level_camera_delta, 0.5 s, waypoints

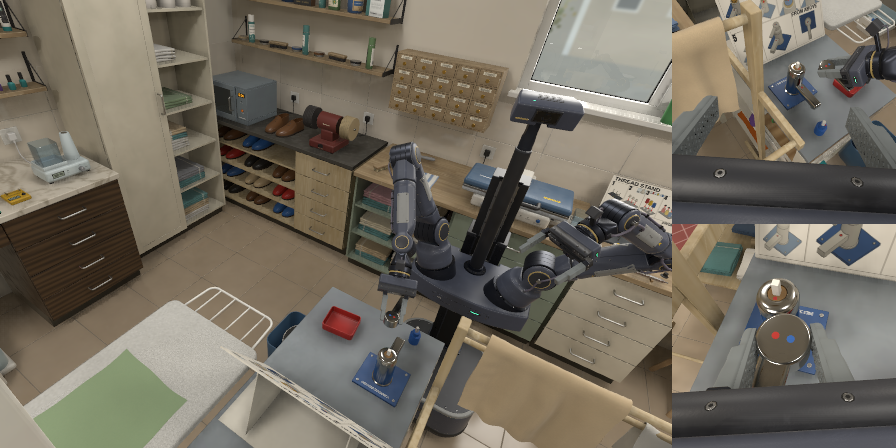R 235 823 706, -17 61 -77, -98 0 21, 43. L 569 565 690, -80 53 -29, -34 0 94, 110. Base. Camera 993, 5 58 81, 100 -9 0

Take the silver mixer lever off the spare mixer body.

R508568560500500500490 L500500500
